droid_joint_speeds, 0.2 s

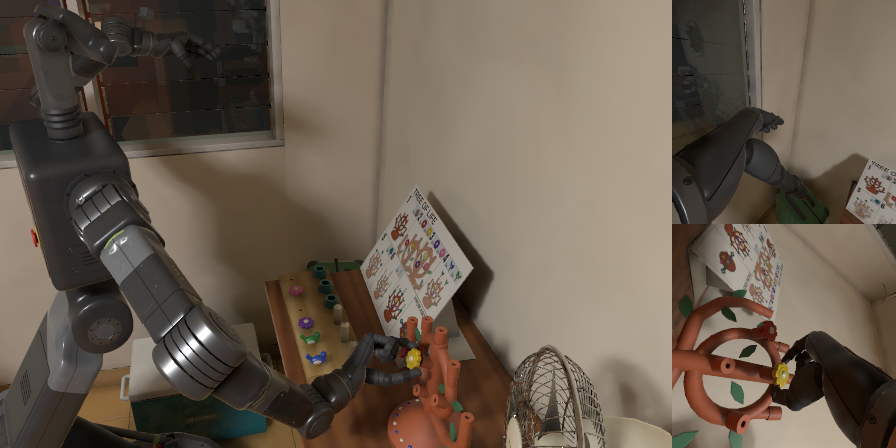R joints 30 83 -83 94 -94 -63 98, 441 -504 211, 89 -46 -1, 44 84 32, 25, tips 14 19 124, 15 74 125, 6 45 63, -10 43 56, -22 42 51. L joints 29 87 19 136 68 -79 95, 383 332 577, 65 -39 -66, -70 -64 -32, 96, tips 15 12 123, 21 -106 124, 4 -106 125, -13 -107 122, -28 -104 102. Torso joints 366. Base. Camera -118 -1155 971, 45 75 -49, 86 -51 1

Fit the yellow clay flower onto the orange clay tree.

[-0.01, 0.01, 0.00, 0.03, 0.01, -0.01, -0.01, 0.69, 0.004, -0.009, 0.000, 0.000, 0.007, 0.000, 0.000, -0.006, 0.022, 0.001, -0.004, 0.021, 0.000, 0.000, 0.000, 0.00, 0.00, 0.00, 0.00, 0.00, 0.00, 0.00, 0.00, 0.000, 0.000, 0.000, 0.000, 0.000, 0.000, 0.000, 0.000, 0.000, 0.000, 0.000, 0.000, 0.000, 0.000, 0.000, 0.000, 0.000, 0.000, 0.00]
